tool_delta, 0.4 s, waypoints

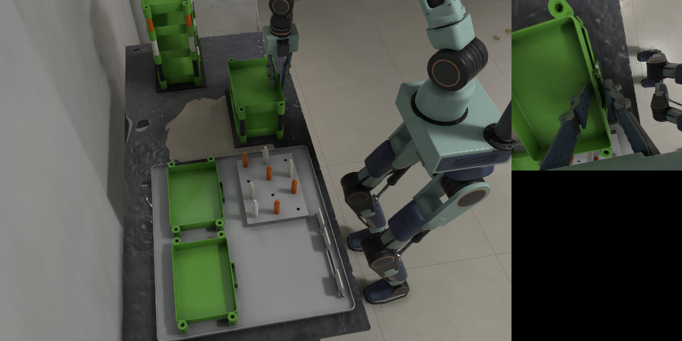R 60 977 1102, -1 100 1, 99 1 16, 26. Base. Camera 1128, -1 80 60, 100 1 0

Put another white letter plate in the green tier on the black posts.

R478501453498500500500 B500500500
